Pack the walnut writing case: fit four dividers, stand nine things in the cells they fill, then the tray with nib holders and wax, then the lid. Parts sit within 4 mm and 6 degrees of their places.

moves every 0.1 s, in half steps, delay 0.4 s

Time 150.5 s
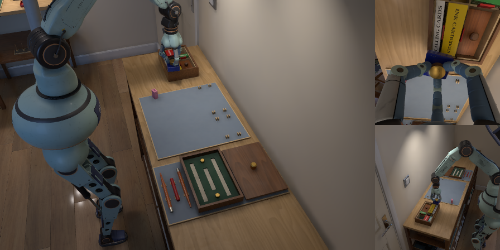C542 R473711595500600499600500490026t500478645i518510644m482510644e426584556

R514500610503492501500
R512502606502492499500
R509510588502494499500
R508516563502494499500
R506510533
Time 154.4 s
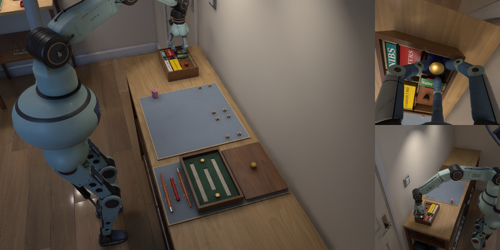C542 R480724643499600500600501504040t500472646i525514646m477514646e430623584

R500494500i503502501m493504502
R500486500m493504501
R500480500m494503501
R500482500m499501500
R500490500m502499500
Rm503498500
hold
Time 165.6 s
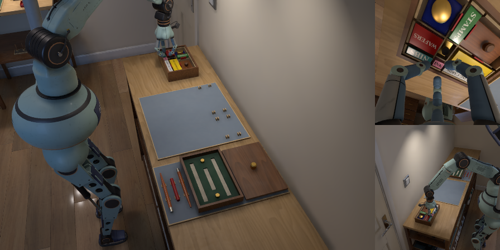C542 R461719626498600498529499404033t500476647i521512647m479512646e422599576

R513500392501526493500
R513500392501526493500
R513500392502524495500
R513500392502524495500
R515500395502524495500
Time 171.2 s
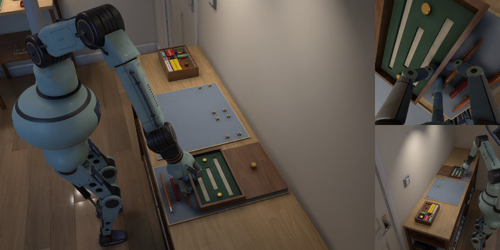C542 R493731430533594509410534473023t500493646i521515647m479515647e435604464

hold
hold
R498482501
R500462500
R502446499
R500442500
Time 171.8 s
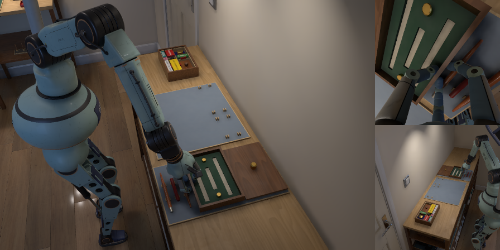C542 R493731430532594509410534473023t500495646i521517647m479516647e435604464

R500440500
R504442507
R516458535501500497500
R529474564
R537488584503500496500
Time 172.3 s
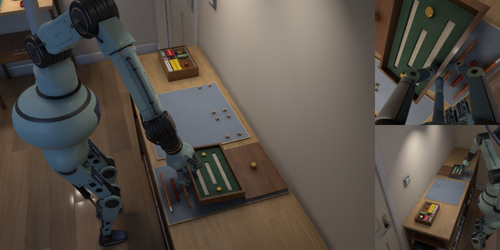C542 R493719430532594509410533473025t500494647i521518647m479518647e432597466

R540496594503500494500
R541498596
R541498596502500495500
R533498580502500495500
R524498560502500495500
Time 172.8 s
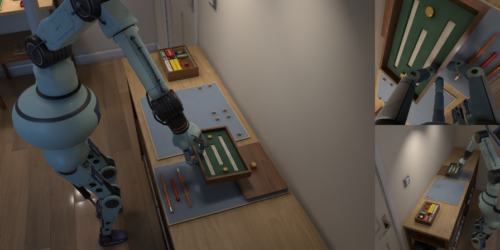C542 R500711445534594509410535473025t500495646i521518647m479518647e432589475

R513498529
R505498509
hold
hold
hold
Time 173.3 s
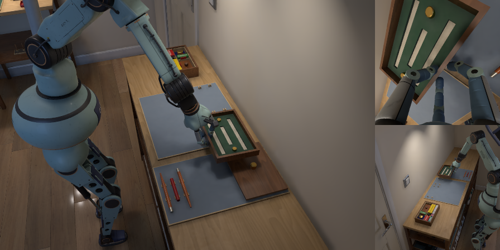C542 R509712467537592510412539474025t500495647i521518647m479518647e436587488

R500498500501500497500 B500501500
B500503500
B500506500
B500508500
B500511500
R500496500 B500513500
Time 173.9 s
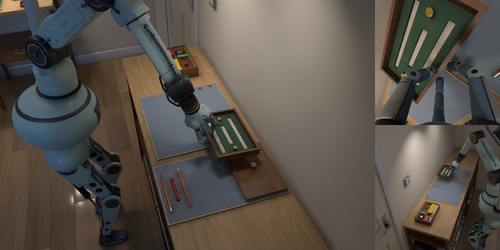C542 R509712467538592510412539474025t500495647i521518647m479518647e436587488

B500515500
B500517500
B500519500
B499521500
B499522500
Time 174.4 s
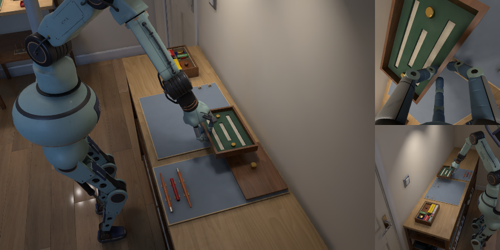C542 R508711472538592510412539474025t500495647i521518647m479518647e434587494

B500524500
B500527500
B500529500
B500530500
B500531501
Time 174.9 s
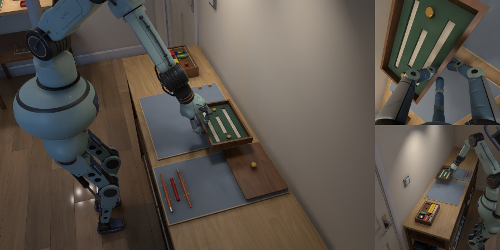C542 R505711482538592510412539474025t500495647i521518647m479518647e431587503

B499533501
B499534500
B500536500
B500537500
B500538500
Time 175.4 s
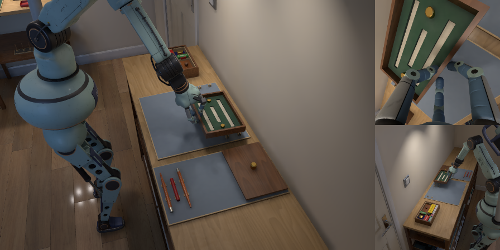C542 R500711497538592510412539474025t500495647i521518647m479518647e427587518

B499538500
B499539500
B499540500
B500540500
B500540500
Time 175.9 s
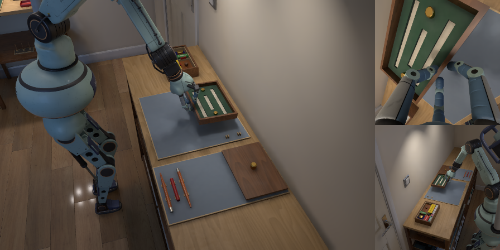C542 R494711518538592510412539474025t500495647i521518647m479518647e419587540

B500540500
B500539500
R499498498 B499540500
B499539501
B500539501
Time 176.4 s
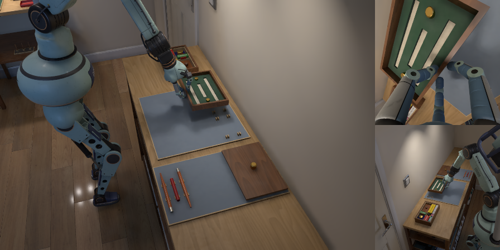C542 R487711539538592510412539474025t500495647i521518647m479518647e413587561

B500539500
B499538500
B499537500
B500536500
B500534500
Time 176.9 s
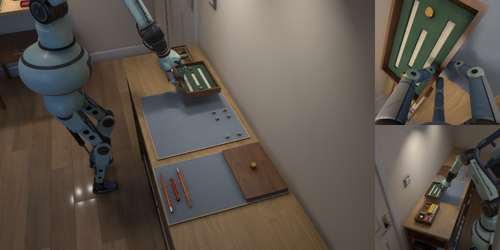C542 R481711557538592510412539473025t500495646i521518647m479518647e408587578

B500533500
B500533500
B499531500
B499529500
B500527500
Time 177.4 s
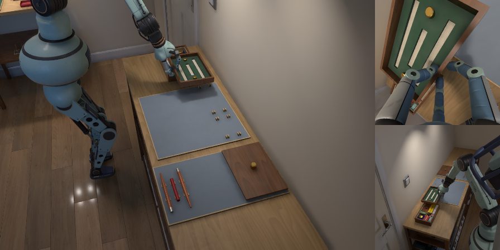C542 R474711578538592510412539473025t500495647i521518647m479518647e401587601

B500526500
B500524500
B500522500
B500520500
B500518500
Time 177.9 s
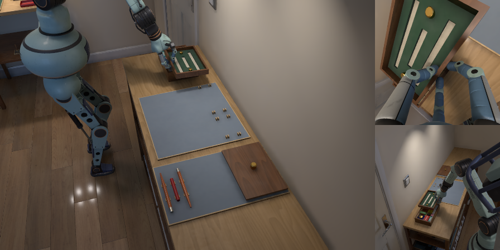C542 R469711594538592510412539473025t500495647i521518647m479518647e396587616

B500516500
B499514501
B499511501
B500509500
B500507499
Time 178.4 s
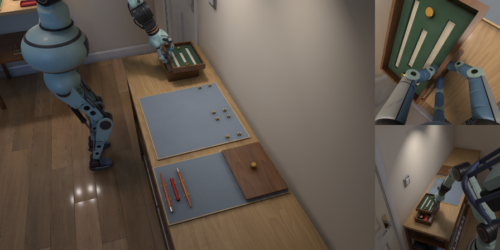C542 R466711605538592510412539473025t500495647i521518647m479518647e393587626

B500505500
hold
hold
hold
R501506506
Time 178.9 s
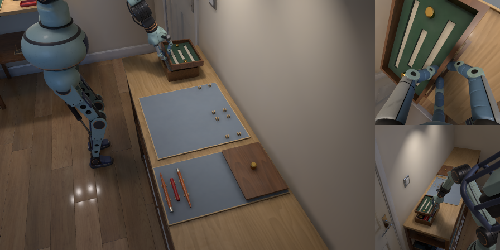C542 R464711609538592510412539473025t500495647i521518647m479518647e391587630

R501512511
R500508509
hold
hold
hold
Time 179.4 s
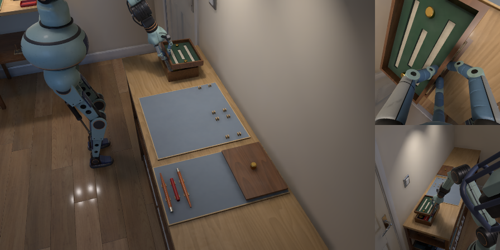C542 R464712610538592510412539473025t500495646i521518647m479518647e391587631

R486502512501500497500
R473506521
R471510522502500495500
R476512519
R487512509
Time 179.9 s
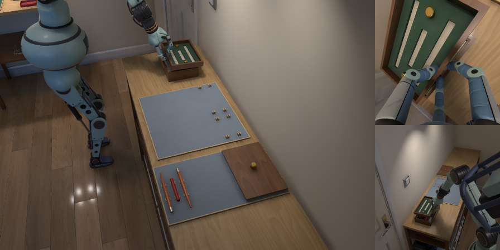C542 R464713612538592510412539473025t500495647i521518647m479518647e392588631

R497510504
R503508501
R503504501
R503502501
R502504499503500496500
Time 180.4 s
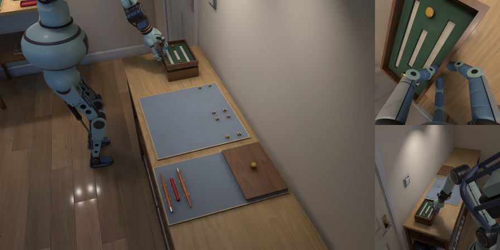C542 R458717616540591511413541474025t500495646i521518647m479518647e391587632

R499506498
R499506498502500495500
hold
hold
hold
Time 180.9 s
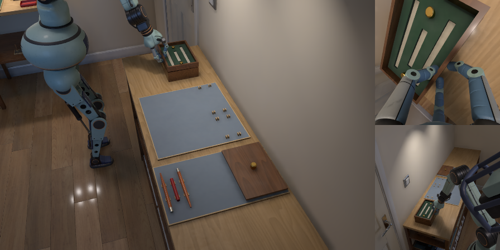C542 R459719617540591512413542474025t500495646i521518647m479518647e392588632

R502500499500500500500t500507497i500497500m500496500
Rt500501500i500500501m501500500
Rt500498500i502501500m498501500
Rt500496500i504502500m496502500
Rt500483499i510504499m490504499
